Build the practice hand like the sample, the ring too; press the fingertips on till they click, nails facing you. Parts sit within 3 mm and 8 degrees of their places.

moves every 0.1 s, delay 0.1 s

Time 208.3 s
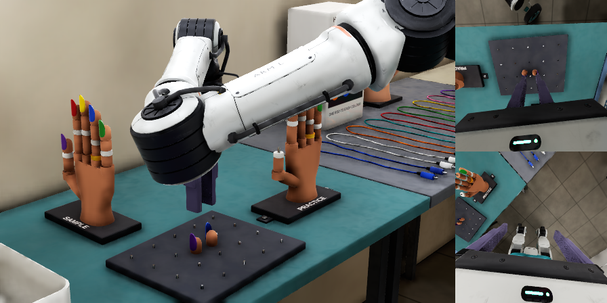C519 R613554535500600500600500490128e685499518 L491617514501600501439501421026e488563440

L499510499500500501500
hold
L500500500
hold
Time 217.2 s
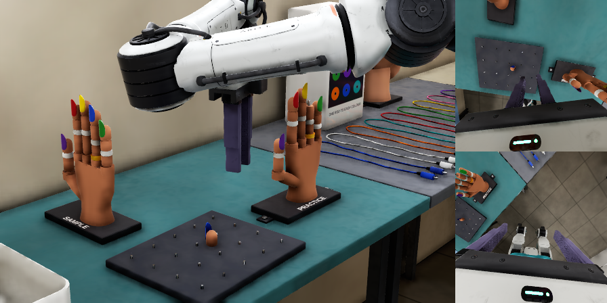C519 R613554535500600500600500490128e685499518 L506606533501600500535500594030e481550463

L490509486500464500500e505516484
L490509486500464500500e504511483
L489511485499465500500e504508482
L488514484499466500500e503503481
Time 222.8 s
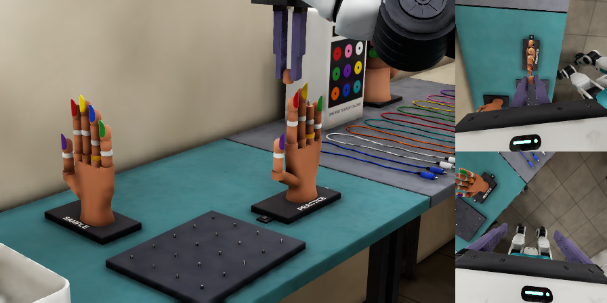C519 R613554535500600500600500490128e685499518 L531573562500600500582500443018e493505495

L526496532501517500500
L520508525501508500500
L511518515
L504524505
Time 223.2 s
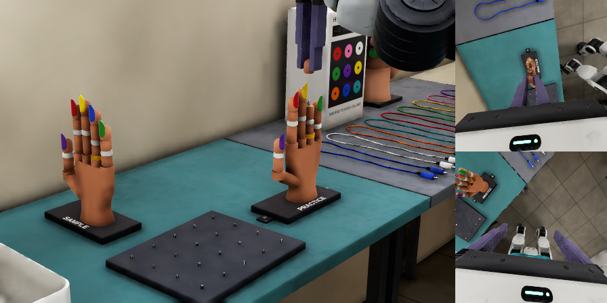C519 R613554535500600500600500490128e685499518 L541574574500600500567500426018e505501508

L500525501
L499522500500500500500
L500518500
L500513500
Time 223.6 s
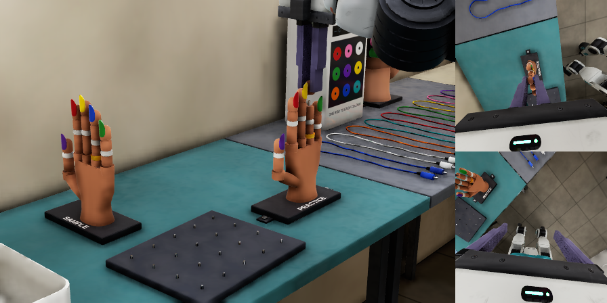C519 R613554535500600500600500490128e685499518 L541583574500600500567500426018e504504509

L500510500e498507501
L500505500
hold
hold
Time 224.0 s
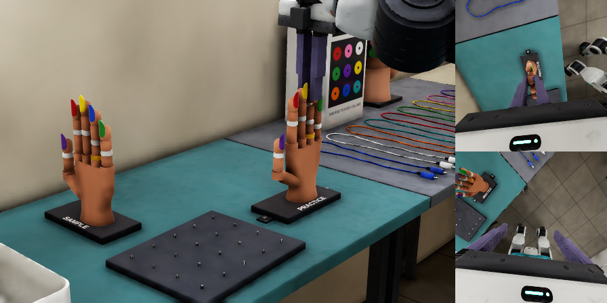C519 R613554535500600500600500490128e685499518 L541586574500600500567500426018e504506510

L500506500
L500510500e502499502
L500514500e503498502
L500516500e503498502
L500516500
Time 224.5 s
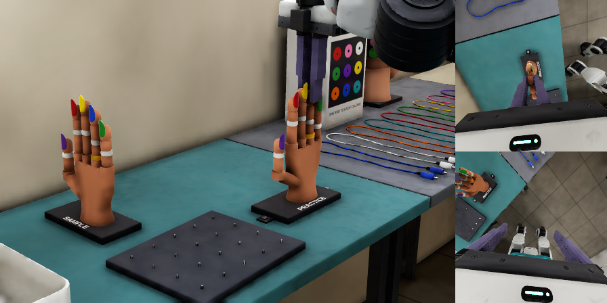C519 R613554535500600500600500490128e685499518 L541588574499600501567501426018e505504510

L500511500
L500505500
L500498500
L500497500
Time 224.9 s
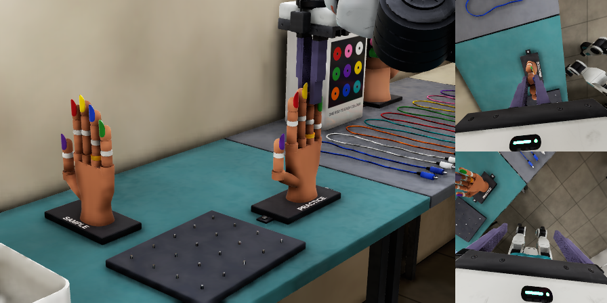C519 R613554535500600500600500490128e685499518 L541588574500600500567501426018e505504510

hold
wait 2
L500498500500500500512
L500499500
hold
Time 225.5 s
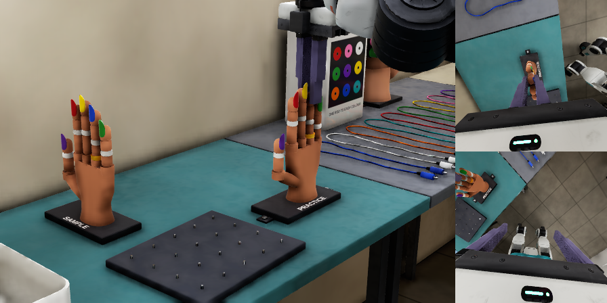C519 R613554535500600500600500490128e685499518 L541588574500600500567500426018e505504510

hold
hold
L500501500
hold
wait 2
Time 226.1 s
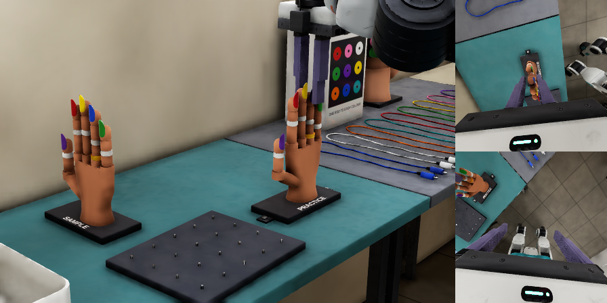C519 R613554535500600500600500490128e685499518 L541588574500600500567500426030e505504510

L500494500
L500486500
L501476500
L501470499500500500540
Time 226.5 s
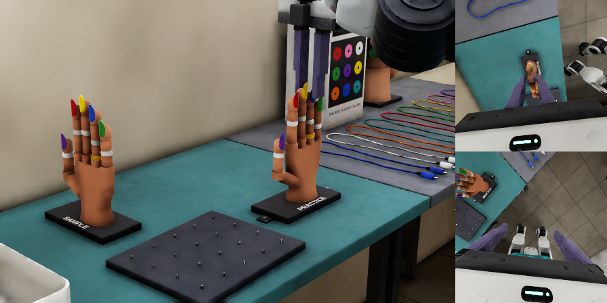C519 R613554535500600500600500490128e685499518 L541583574500600500567500426030e506503510

L504471496500500500540
L510477491500500500540
L520483482500500500540e499493494
L529486474500500500540
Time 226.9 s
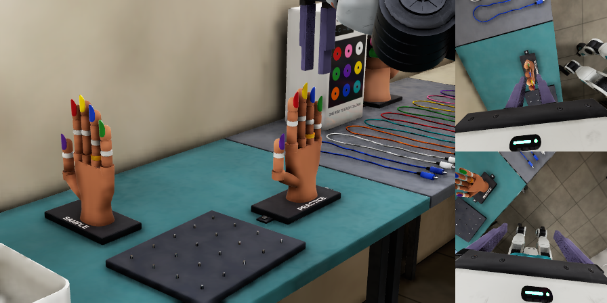C519 R613554535500600500600500490128e685499518 L544572572500600500567500426036e506498507

L532489471499500500540
L530491473499500500540
L522494480499500500540
L514497488500500500520
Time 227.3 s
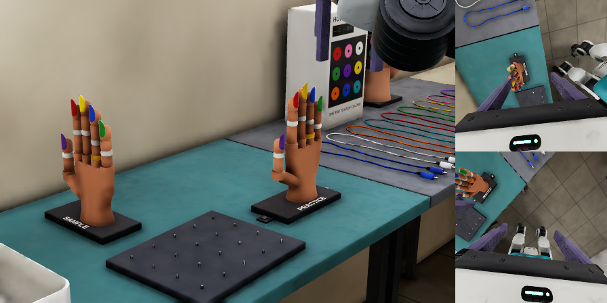C519 R613554535500600500600500490128e685499518 L558567559499600500567501426127e507493504

L507499494
hold
hold
hold
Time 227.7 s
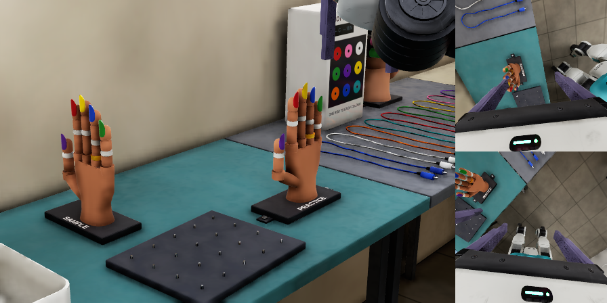C519 R613554535500600500600500490128e685499518 L559567557499600500567501426128e507492504

hold
hold
hold
hold
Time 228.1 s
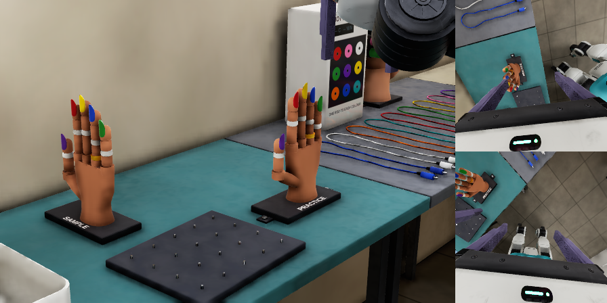C519 R613554535500600500600500490128e685499518 L559567557500600500567500426128e507492504

hold
hold
hold
hold
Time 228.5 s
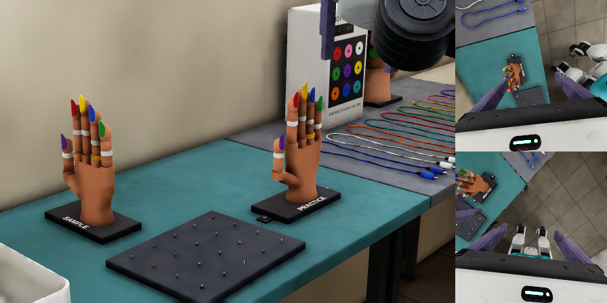C519 R613554535500600500600500490128e685499518 L559567557500600500567500426128e507492504

done
